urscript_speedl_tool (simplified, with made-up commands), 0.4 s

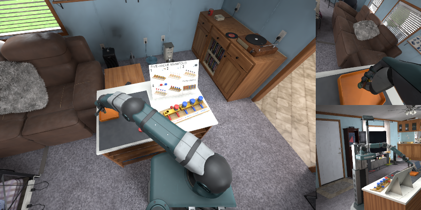R -419 830 510, 0 100 0, -78 0 63, 2, tips 15 38 124, 24 51 125, 6 58 125. Base. Head 0 56. Camera 1744, 0 83 56, 100 0 0

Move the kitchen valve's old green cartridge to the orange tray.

speedl(in_tool([0.002, 0.010, 0.085, 0.00, 0.01, -0.01]), a=5)
rq_move(255)
set_thumb([0.000, 0.000, 0.000])
set_index([0.000, 0.000, 0.000])
set_middle([0.000, 0.000, 0.000])
set_base([0.000, 0.000, 0.000])
set_head([0.00, 0.00])
